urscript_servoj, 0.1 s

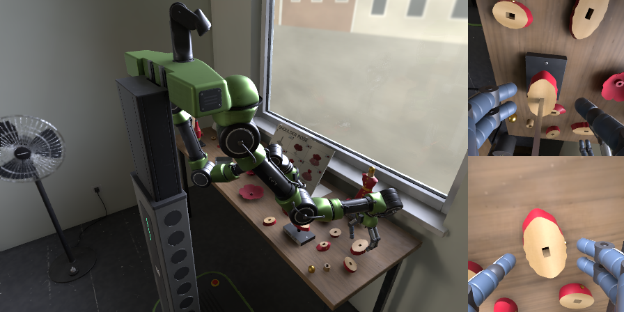R joints 26 30 64 30 -112 77, 557 -429 837, -16 -11 -98, -6 -99 12, 68, tips 0 -43 145, 12 42 147, -12 42 147. L joints -49 9 111 -16 -81 -131, 414 -162 944, -5 -31 -95, 100 -5 -3, 64, tips 0 41 145, 12 -41 147, -12 -41 147. Torso joints 643. Base. Camera -345 -856 1737, 48 73 -49, 83 -56 -2
servoj([0.4619, 0.5279, 1.1124, 0.5169, -1.9560, 1.3510]) # right
rq_move(118) # right
set_thumb([0.000, -0.043, 0.145]) # right
set_index([0.012, 0.042, 0.147]) # right
set_middle([-0.012, 0.042, 0.147]) # right
servoj([-0.8472, 0.1553, 1.9378, -0.2811, -1.4167, -2.2795]) # left
rq_move(125) # left
set_thumb([0.000, 0.041, 0.145]) # left
set_index([0.012, -0.041, 0.147]) # left
set_middle([-0.012, -0.041, 0.147]) # left
set_torso([0.643])
set_base([0.000, 0.000, 0.0000])

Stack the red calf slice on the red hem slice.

servoj([0.4521, 0.6796, 0.7792, 0.4806, -1.9648, 1.2595]) # right
rq_move(120) # right
set_thumb([0.000, -0.041, 0.145]) # right
set_index([0.012, 0.041, 0.146]) # right
set_middle([-0.012, 0.041, 0.147]) # right
set_index([0.012, -0.040, 0.147]) # left
set_middle([-0.012, -0.040, 0.147]) # left
set_base([0.000, 0.000, 0.0001])
